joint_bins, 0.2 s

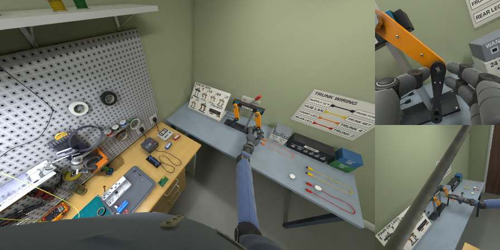R joints 12 0 -3 75 20 3 120, 994 -315 148, 96 -29 1, -25 -83 -49, 27, tips 0 -25 177, 15 26 178, -15 24 178. Torso joints 903. Base. Camera 132 21 959, 65 22 -73, 32 -95 0

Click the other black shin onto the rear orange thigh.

128 128 128 128 128 128 128 15 128 143 120 128 114 123 128 114 123 128 128 128 128
